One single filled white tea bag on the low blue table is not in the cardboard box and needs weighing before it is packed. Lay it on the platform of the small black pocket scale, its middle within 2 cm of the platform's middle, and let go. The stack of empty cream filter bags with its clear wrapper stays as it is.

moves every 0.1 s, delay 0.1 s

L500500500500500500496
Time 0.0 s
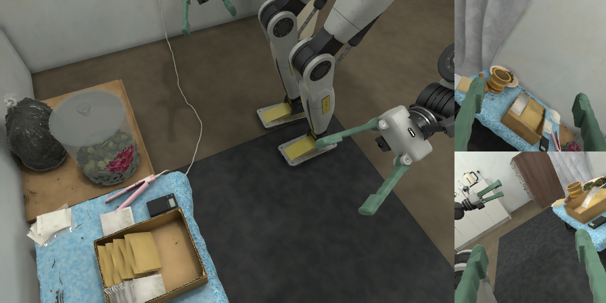C556 R490640450526514405408534480124e492549539 L551627322417511445446457572124e632544395

L491498501
L476495503501500500493
L461492505505501499500
L452490506509501499496
L449490506513502498500
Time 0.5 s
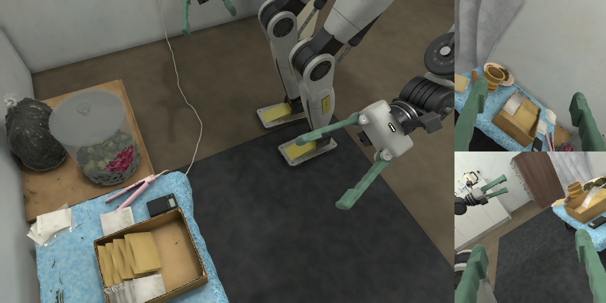C556 R490640450526514405408534480124e493549539 L541625324417513445446455571116e631544396

L447490507518502497496
L447490507522501496500e493504501
L446491508524500495496
L447491508525498493500
L448491507525497492496
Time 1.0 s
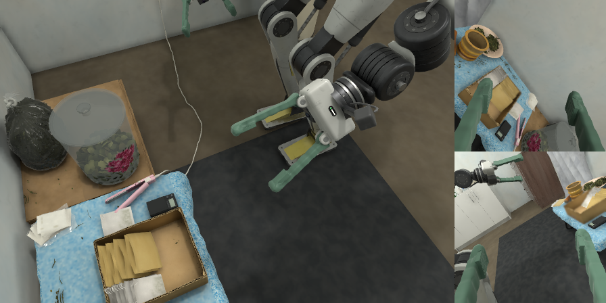C556 R490640450526514405408534480124e492549540 L509619328419538457443435550105e627546397

L448491507524495492500
L448491507523494491496e454516493
L448491508523492490500
L448491507522490489497
L448490507521489489500
